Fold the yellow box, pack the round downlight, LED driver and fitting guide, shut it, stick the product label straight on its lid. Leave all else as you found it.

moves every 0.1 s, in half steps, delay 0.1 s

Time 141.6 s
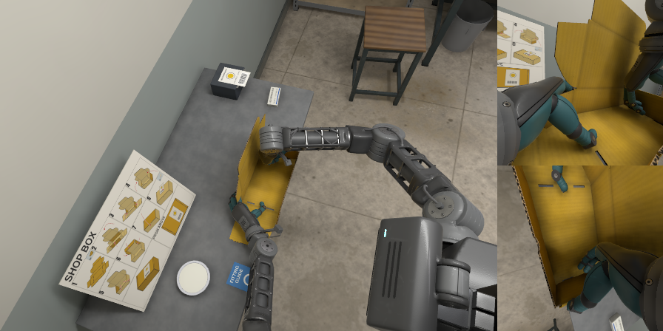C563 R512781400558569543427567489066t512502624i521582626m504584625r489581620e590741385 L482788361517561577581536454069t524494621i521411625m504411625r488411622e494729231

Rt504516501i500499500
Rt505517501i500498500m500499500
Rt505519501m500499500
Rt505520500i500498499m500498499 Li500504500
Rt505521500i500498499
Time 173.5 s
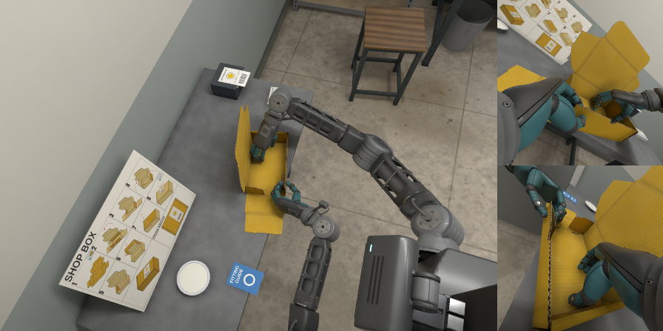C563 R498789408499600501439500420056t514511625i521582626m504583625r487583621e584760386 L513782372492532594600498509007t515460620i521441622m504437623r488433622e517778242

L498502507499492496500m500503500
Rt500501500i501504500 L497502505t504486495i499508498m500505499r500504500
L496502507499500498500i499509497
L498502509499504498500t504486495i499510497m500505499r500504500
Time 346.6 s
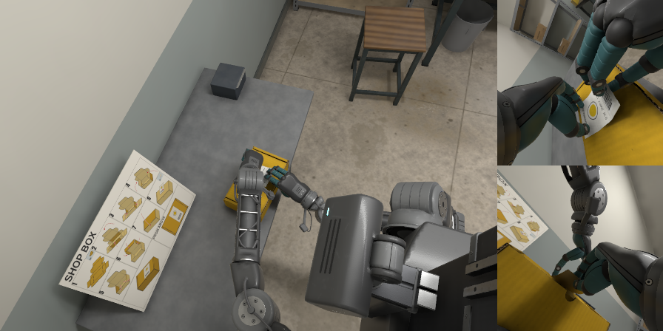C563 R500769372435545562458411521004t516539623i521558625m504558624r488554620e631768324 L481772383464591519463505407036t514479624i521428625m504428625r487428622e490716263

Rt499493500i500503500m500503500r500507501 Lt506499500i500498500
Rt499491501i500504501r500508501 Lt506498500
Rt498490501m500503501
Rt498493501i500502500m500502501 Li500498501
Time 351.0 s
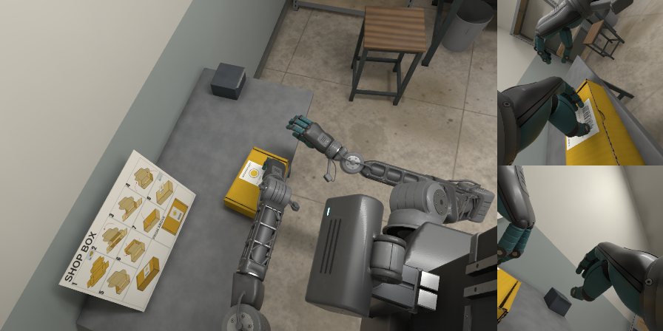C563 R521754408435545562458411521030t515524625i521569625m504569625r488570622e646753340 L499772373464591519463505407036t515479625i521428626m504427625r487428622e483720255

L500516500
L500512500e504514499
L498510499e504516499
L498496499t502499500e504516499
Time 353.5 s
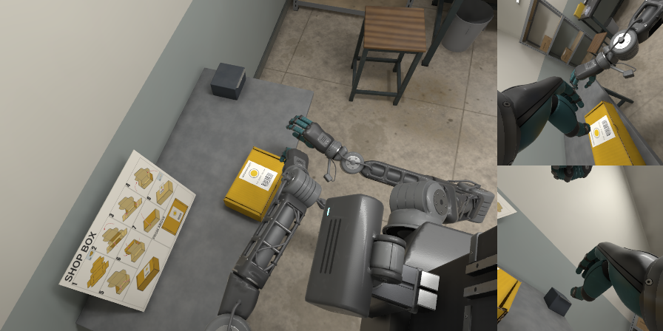C563 R521754409435545562458411521030t515524625i521569625m504569625r488570622e645753339 L513733360464591519464505407036t515479625i521428626m504427625r487428622e477692250

R513466536t500496500i500504500m500505500r500504500 Lt500503500i500496500m500497500r500496500
R516456547t500496500i500503500
R517454549t500495500i500504500m500504500r500504500 Lt500503500i500497500m500496500r500497500
R518456547m500503500r500504500e515458542
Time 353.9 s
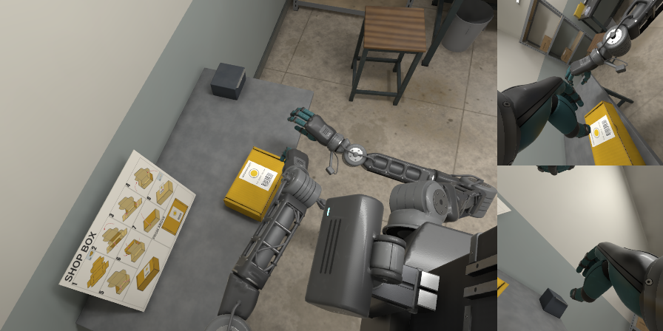C563 R523749414435545561458411521038t515521625i521573625m504574626r488574622e647750344 L513733360464591519464505407042t515481625i521425626m504425625r487424622e477692249

R518456547t500496500i500504500m500504500r500504500e514458540 Lt500504500i500497500m500497500r500497500
R516456547t500496500i500504500m501504500r500504500e508468533 Lm500498500
R516460545e501484518
R511474528m500501500e498494509
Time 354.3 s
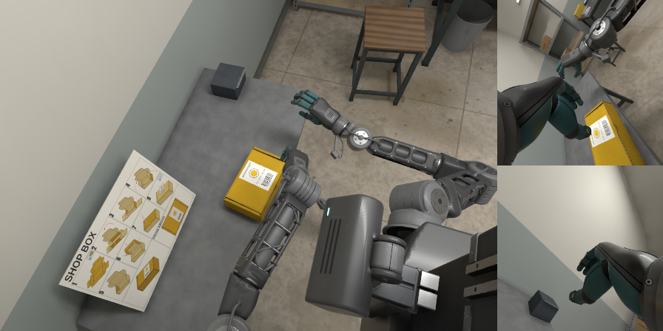C563 R526740424435545561458412521047t515516625i521578625m504578626r488578622e649742351 L513733360464591519464505407049t515485625i521422626m504421625r487421622e477692249

Re499500502
hold
L500500500
hold
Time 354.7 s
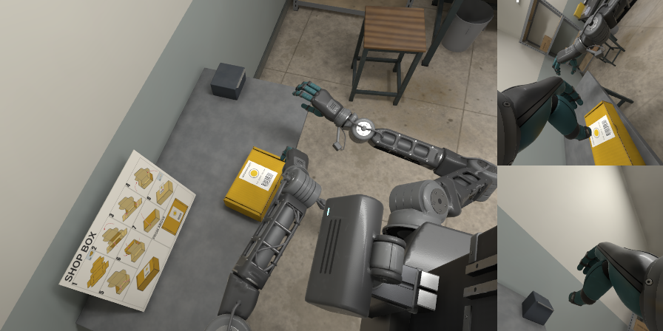C563 R527737427435545561458412521050t515514625i521579625m504579626r487580622e649741352 L513733360464591519464505407050t515486625i521421626m504421625r487421622e477692249

hold
R500500500
R499500502
hold
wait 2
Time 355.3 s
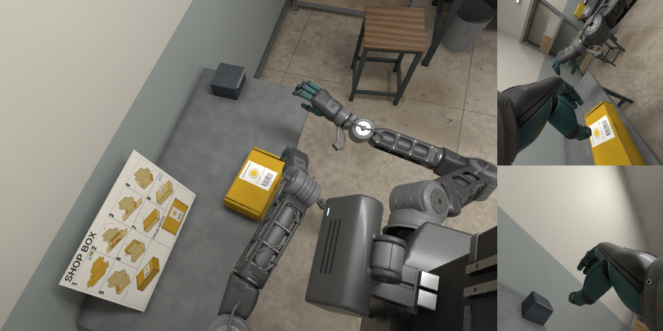C563 R527737428435545561458411521050t515514625i521579625m504579626r488580622e649741353 L513733360464591519464505407050t515486625i521421626m504421625r487421622e477692250

hold
hold
hold
hold
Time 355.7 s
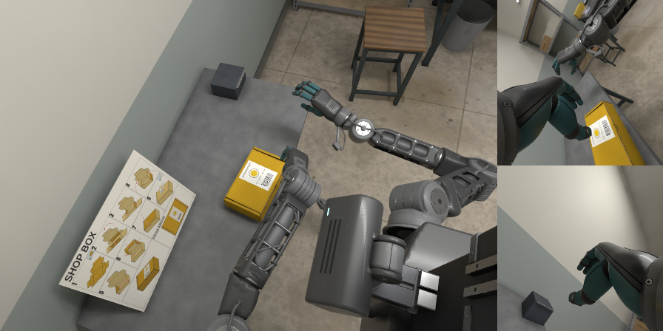C563 R527737428435545561458411521050t515514625i521579625m504579626r488580622e649741353 L513733360464591519464505407050t515486625i521421626m504421625r487421622e477692250

hold
hold
hold
hold
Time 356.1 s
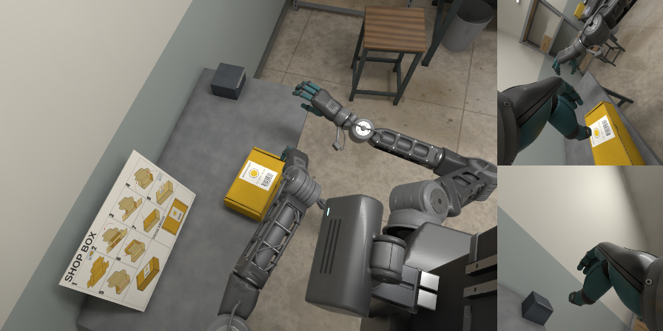C563 R527737428435545561458411521050t515514625i521579625m504579626r488580622e649741353 L513733360464591519464505407050t515486625i521421626m504421625r487421622e477692250

done
